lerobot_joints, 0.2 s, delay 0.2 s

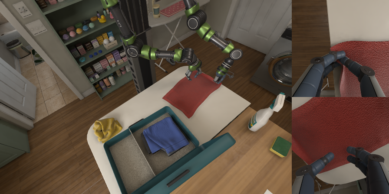R joints -37 6 84 25 -58 139, 442 99 94, 0 0 -100, -33 -94 0, 28, tips 0 -23 145, 12 22 147, -12 22 146. L joints 11 26 44 37 -87 63, 569 250 26, 0 0 -100, -15 -99 0, 0, tips 0 5 144, 12 2 144, -12 -3 146. Torso joints 841. Base. Camera 872 -543 895, -53 27 -81, 60 79 -13
{"right_j1.pos": -37.0, "right_j2.pos": 6.2, "right_j3.pos": 84.1, "right_j4.pos": 24.8, "right_j5.pos": -57.8, "right_j6.pos": 139.1, "right_grip.pos": 22, "right_thumb_x.pos": 0.0, "right_thumb_y.pos": -23.2, "right_thumb_z.pos": 145.4, "right_index_x.pos": 11.5, "right_index_y.pos": 22.4, "right_index_z.pos": 146.6, "right_middle_x.pos": -11.5, "right_middle_y.pos": 22.1, "right_middle_z.pos": 146.5, "left_j1.pos": 11.2, "left_j2.pos": 25.8, "left_j3.pos": 44.4, "left_j4.pos": 37.2, "left_j5.pos": -86.6, "left_j6.pos": 62.5, "left_grip.pos": 0, "left_thumb_x.pos": 0.0, "left_thumb_y.pos": 4.6, "left_thumb_z.pos": 144.2, "left_index_x.pos": 11.5, "left_index_y.pos": 2.2, "left_index_z.pos": 143.7, "left_middle_x.pos": -11.5, "left_middle_y.pos": -2.7, "left_middle_z.pos": 146.1, "t1.pos": 841.3, "forward.pos": 0.0, "left.pos": 0.0, "turn_left.pos": 0.0}

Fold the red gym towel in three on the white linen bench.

{"right_j1.pos": -46.9, "right_j2.pos": 8.9, "right_j3.pos": 78.9, "right_j4.pos": 26.5, "right_j5.pos": -55.9, "right_j6.pos": 136.5, "right_grip.pos": 22, "right_thumb_x.pos": 0.0, "right_thumb_y.pos": -23.1, "right_thumb_z.pos": 145.4, "right_index_x.pos": 11.5, "right_index_y.pos": 22.1, "right_index_z.pos": 146.5, "right_middle_x.pos": -11.5, "right_middle_y.pos": 22.1, "right_middle_z.pos": 146.4, "left_j1.pos": 11.2, "left_j2.pos": 25.9, "left_j3.pos": 44.2, "left_j4.pos": 37.1, "left_j5.pos": -86.6, "left_j6.pos": 62.5, "left_grip.pos": 0, "left_thumb_x.pos": 0.0, "left_thumb_y.pos": -25.6, "left_thumb_z.pos": 122.9, "left_index_x.pos": 11.5, "left_index_y.pos": 20.0, "left_index_z.pos": 132.5, "left_middle_x.pos": -11.5, "left_middle_y.pos": 22.8, "left_middle_z.pos": 130.7, "t1.pos": 841.3, "forward.pos": 0.0, "left.pos": 0.2, "turn_left.pos": 0.0}
